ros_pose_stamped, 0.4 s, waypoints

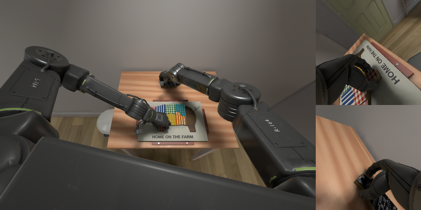R 619 82 24, 0 0 -100, 80 61 0, 46, tips 13 10 104, 20 68 105, 6 69 105, -8 34 56, -18 33 50. L 335 44 34, 4 0 -100, -18 98 -1, 25, tips 14 -20 104, 20 -57 105, 5 -58 105, -8 -36 47, -18 -35 43. Base. Head 12 60. Camera 120 15 631, 49 10 -87, 21 -98 0
right_pose: {position: {x: 0.6190, y: 0.0825, z: 0.0240}, orientation: {x: -0.444, y: -0.896, z: -0.001, w: 0.001}}
right_gripper: {position: 0.0457}
right_thumb: {thumb_x: 0.0125, thumb_y: 0.0102, thumb_z: 0.1044}
right_index: {index_x: 0.0199, index_y: 0.0683, index_z: 0.1053}
right_middle: {middle_x: 0.0056, middle_y: 0.0687, middle_z: 0.1053}
right_ring: {ring_x: -0.0080, ring_y: 0.0339, ring_z: 0.0558}
right_little: {little_x: -0.0180, little_y: 0.0327, little_z: 0.0496}
left_pose: {position: {x: 0.3346, y: 0.0435, z: 0.0338}, orientation: {x: -0.091, y: 0.996, z: -0.001, w: 0.020}}
left_gripper: {position: 0.0246}
left_thumb: {thumb_x: 0.0137, thumb_y: -0.0202, thumb_z: 0.1045}
left_index: {index_x: 0.0204, index_y: -0.0569, index_z: 0.1053}
left_middle: {middle_x: 0.0052, middle_y: -0.0579, middle_z: 0.1053}
left_ring: {ring_x: -0.0083, ring_y: -0.0358, ring_z: 0.0472}
left_little: {little_x: -0.0181, little_y: -0.0348, little_z: 0.0427}
base: {forward: 0.0000, left: 0.0000, turn_left: 0.000}
head: {pan: 0.210, tilt: 1.046}

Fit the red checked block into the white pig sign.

right_pose: {position: {x: 0.6187, y: 0.0827, z: 0.0189}, orientation: {x: -0.444, y: -0.896, z: -0.001, w: 0.001}}
right_gripper: {position: 0.0461}
right_thumb: {thumb_x: 0.0126, thumb_y: 0.0097, thumb_z: 0.1044}
right_index: {index_x: 0.0199, index_y: 0.0681, index_z: 0.1052}
right_middle: {middle_x: 0.0056, middle_y: 0.0688, middle_z: 0.1053}
right_ring: {ring_x: -0.0080, ring_y: 0.0339, ring_z: 0.0560}
right_little: {little_x: -0.0174, little_y: 0.0325, little_z: 0.0503}
left_pose: {position: {x: 0.3347, y: 0.0440, z: 0.0283}, orientation: {x: -0.092, y: 0.996, z: -0.001, w: 0.021}}
left_gripper: {position: 0.0099}
left_thumb: {thumb_x: 0.0159, thumb_y: -0.0432, thumb_z: 0.0974}
left_index: {index_x: 0.0186, index_y: -0.0466, index_z: 0.1025}
left_middle: {middle_x: 0.0047, middle_y: -0.0462, middle_z: 0.1011}
left_ring: {ring_x: -0.0085, ring_y: -0.0351, ring_z: 0.0471}
left_little: {little_x: -0.0178, little_y: -0.0348, little_z: 0.0426}
base: {forward: 0.0000, left: -0.0002, turn_left: 0.000}
